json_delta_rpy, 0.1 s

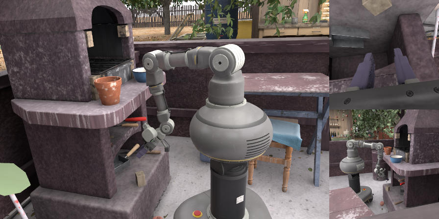R 417 260 198, 38 59 -71, -84 55 0, 36. Camera -798 698 918, 84 -42 -35, -46 -88 -6

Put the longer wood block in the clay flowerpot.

{"arm": {"position": {"x": -1.4, "y": 1.3, "z": -10.4}, "rotation": {"roll": 0.0, "pitch": 0.0, "yaw": -3.2}, "grip": 0.72}}
